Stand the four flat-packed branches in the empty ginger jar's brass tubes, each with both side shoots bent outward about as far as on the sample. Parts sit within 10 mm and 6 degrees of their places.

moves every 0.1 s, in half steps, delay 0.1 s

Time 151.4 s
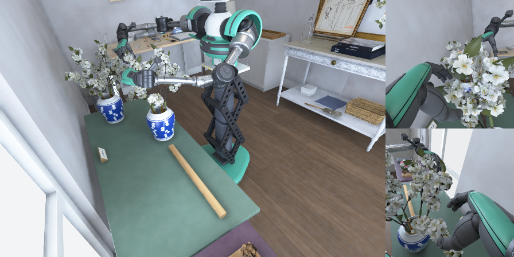C537 R398592549540587470472481406069t515505624i524588626m506589626r490541563l479539558e439563649 L419596477480570569581551472069t515495625i524411625m506411625r490460566l479461559e522593464

hold
Rr500499501
Rr500499501
hold
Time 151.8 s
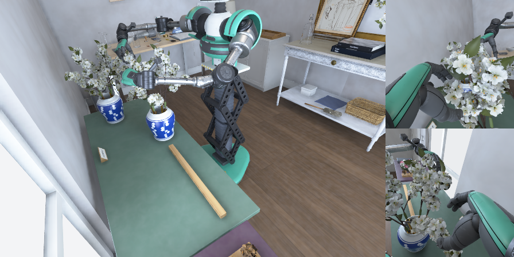C537 R398592550540586470472481406068t515505624i523588626m506588626r490541565l479539559e439563649 L418596477480569569581551472069t515495625i524411625m506411625r490460566l479461559e523593464

R502500498
Rr500500501
hold
hold
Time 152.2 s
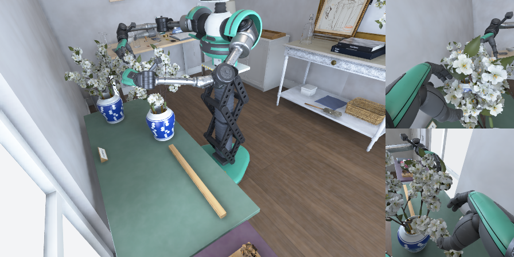C537 R398592549540586470472481406068t515505624i523588626m506588626r490540566l479539559e439563649 L418596477480569569581551472069t515495625i524411625m506411625r490460566l479461559e522593464

L493498513t500496500i500505500m500505500
L487498522
L488498520t500496500i500505500m500505500
L494498507t500496500i500505500m500505500
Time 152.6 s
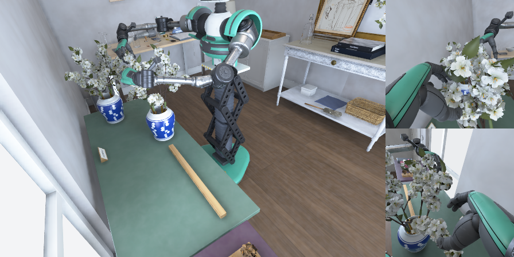C537 R398592549540587470472481406068t515505624i523588626m506588626r490540566l479539559e439563649 L417596480480569569581551472061t515492625i524415625m506415625r490460566l479461559e522593465

Lt500496500i500505500m500505500
Lt500496500i500505500m500505500
Lt500496500i500505500m500505500
Lt500501500i500505500m501500500
